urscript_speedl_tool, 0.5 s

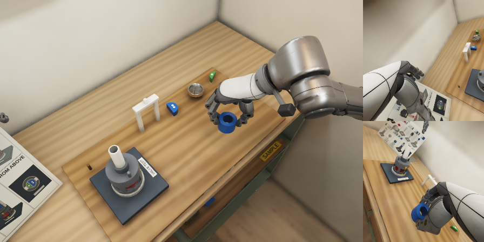R 107 523 387, 0 100 0, -95 0 33, 38, tips 14 24 134, 26 77 135, 7 79 135, -11 46 61. L -362 400 247, 0 100 0, 19 0 -98, 104, tips 9 10 133, 25 -112 135, 6 -113 135, -11 -113 131. Base. Camera 1491, -2 80 59, 100 2 0

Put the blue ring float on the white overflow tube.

speedl(in_tool([0.148, 0.162, -0.101, 0.00, 0.00, 0.00]), a=5) # right
rq_move(197) # right
set_thumb([0.000, 0.000, 0.000]) # right
set_index([0.000, 0.000, 0.000]) # right
set_middle([0.000, 0.000, 0.000]) # right
set_ring([0.000, 0.004, -0.001]) # right
speedl(in_tool([-0.001, 0.000, 0.000, 0.00, 0.00, 0.00]), a=5) # left
rq_move(0) # left
set_thumb([0.000, 0.000, 0.000]) # left
set_index([0.000, 0.000, 0.000]) # left
set_middle([0.000, 0.000, 0.000]) # left
set_ring([0.000, 0.000, 0.000]) # left
set_base([0.000, 0.000, 0.000])
